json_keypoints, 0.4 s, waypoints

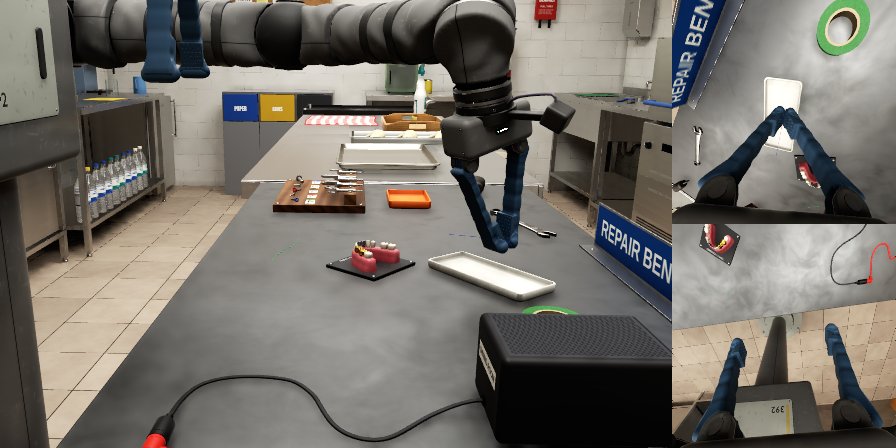R 327 -94 263, 0 0 -100, 5 -100 0, 124. L 685 -10 64, 20 13 -97, -82 -53 -24, 0. Camera 523 -754 273, -5 97 -25, 100 5 1
{"right": {"points": [326.9, -94.0, 382.8, 323.4, -22.1, 262.8, 330.2, -165.9, 262.7]}, "left": {"points": [661.0, -25.5, 180.4, 677.1, -15.7, 61.4, 693.4, -5.1, 66.2]}}

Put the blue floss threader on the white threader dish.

{"right": {"points": [326.9, -94.2, 382.7, 323.4, -22.1, 262.8, 330.2, -166.0, 262.6]}, "left": {"points": [681.7, -22.4, 163.6, 700.6, -13.2, 45.1, 715.2, -0.5, 50.1]}}
